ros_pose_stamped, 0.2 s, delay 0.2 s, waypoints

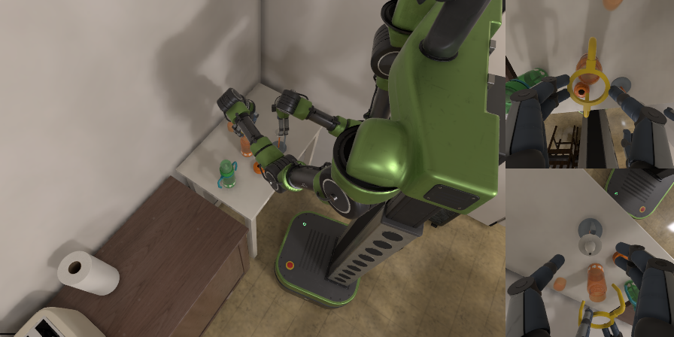R 394 -251 980, 1 0 -100, -50 86 -1, 75, tips 0 -47 146, 12 45 147, -12 45 147. L 524 -167 992, 1 0 -100, -42 -91 0, 55, tips 0 36 145, 12 -36 146, -12 -36 146. Camera 158 570 2048, 21 -46 -86, -92 -39 -2
right_pose: {position: {x: 0.3935, y: -0.2505, z: 0.9796}, orientation: {x: -0.260, y: 0.966, z: -0.003, w: 0.005}}
right_gripper: {position: 0.0749}
right_thumb: {thumb_x: 0.0000, thumb_y: -0.0467, thumb_z: 0.1457}
right_index: {index_x: 0.0115, index_y: 0.0454, index_z: 0.1468}
right_middle: {middle_x: -0.0115, middle_y: 0.0451, middle_z: 0.1467}
left_pose: {position: {x: 0.5235, y: -0.1667, z: 0.9916}, orientation: {x: -0.977, y: 0.214, z: -0.004, w: 0.000}}
left_gripper: {position: 0.0548}
left_thumb: {thumb_x: 0.0000, thumb_y: 0.0361, thumb_z: 0.1452}
left_index: {index_x: 0.0115, index_y: -0.0360, index_z: 0.1465}
left_middle: {middle_x: -0.0115, middle_y: -0.0357, middle_z: 0.1463}

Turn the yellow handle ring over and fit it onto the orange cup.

right_pose: {position: {x: 0.3935, y: -0.2506, z: 0.9796}, orientation: {x: -0.260, y: 0.966, z: -0.003, w: 0.004}}
right_gripper: {position: 0.0758}
right_thumb: {thumb_x: 0.0000, thumb_y: -0.0470, thumb_z: 0.1457}
right_index: {index_x: 0.0115, index_y: 0.0458, index_z: 0.1468}
right_middle: {middle_x: -0.0115, middle_y: 0.0454, middle_z: 0.1467}
left_pose: {position: {x: 0.5229, y: -0.1664, z: 0.9485}, orientation: {x: -0.977, y: 0.214, z: -0.008, w: 0.003}}
left_gripper: {position: 0.0401}
left_thumb: {thumb_x: 0.0000, thumb_y: 0.0282, thumb_z: 0.1440}
left_index: {index_x: 0.0115, index_y: -0.0290, index_z: 0.1455}
left_middle: {middle_x: -0.0115, middle_y: -0.0305, middle_z: 0.1457}
